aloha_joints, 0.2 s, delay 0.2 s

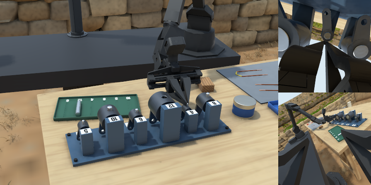R joints 4 -24 163 106 70 51, 262 -272 197, 36 93 -8, 91 -36 -20, 66. L joints 39 33 112 -128 54 152, 559 233 77, 98 3 -19, -3 100 0, 3. Camera 1215 -41 480, -86 20 -48, 22 97 1
[0.680, 0.568, 1.956, -2.233, 0.940, 2.652, 0.05, 0.063, -0.425, 2.841, 1.846, 1.230, 0.893, 1.00]

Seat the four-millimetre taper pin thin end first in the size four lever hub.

[0.680, 0.568, 1.955, -2.235, 0.943, 2.652, 0.20, 0.063, -0.425, 2.841, 1.846, 1.230, 0.893, 1.00]
